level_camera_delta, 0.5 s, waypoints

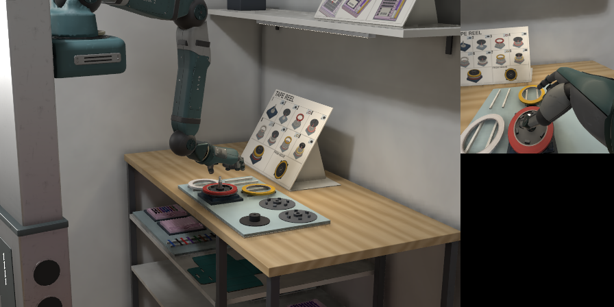R -9 568 2062, 5 69 72, 99 -10 3, 54, tips 15 0 124, 15 94 126, 7 43 75. Camera 675, 0 24 97, 100 0 0

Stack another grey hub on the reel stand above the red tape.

R576500475484508505469t501523482i501477482m500500500
